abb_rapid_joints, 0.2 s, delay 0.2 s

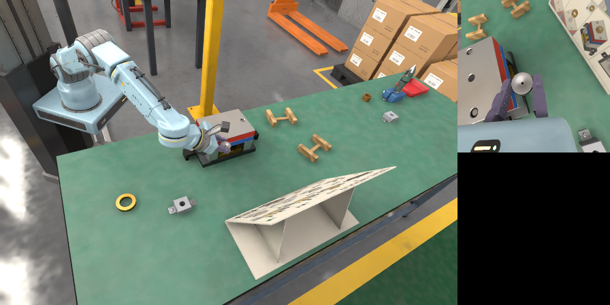R joints 32 51 9 63 -106 -56 -78, 777 -220 144, 72 42 -54, 50 -86 0, 34. Torso joints 428. Camera 855 -786 765, -8 66 -74, 96 26 13
MoveAbsJ [31.6,51.3,8.5,62.8,-106.4,-55.6,-78.2], vmax, fine, tool0;
g_MoveTo 34.5;
Set_torso [427.6];

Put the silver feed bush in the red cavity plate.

MoveAbsJ [23.0,39.6,8.0,81.4,-101.4,-31.2,-85.3], vmax, fine, tool0;
g_MoveTo 23.7;
